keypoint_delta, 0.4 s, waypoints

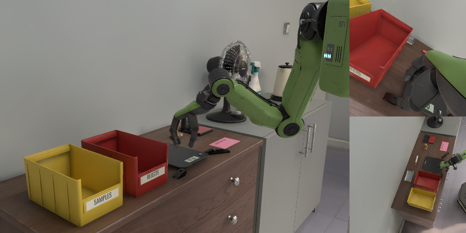R 34 365 1078, -5 99 -11, -80 3 60, 36, tips 15 22 124, 24 73 125, 6 72 125, -10 40 66. Camera 484, 0 25 97, 100 -1 0

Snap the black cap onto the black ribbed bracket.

R497567502503500498496500503t500500500i500499500m500500500r500500499
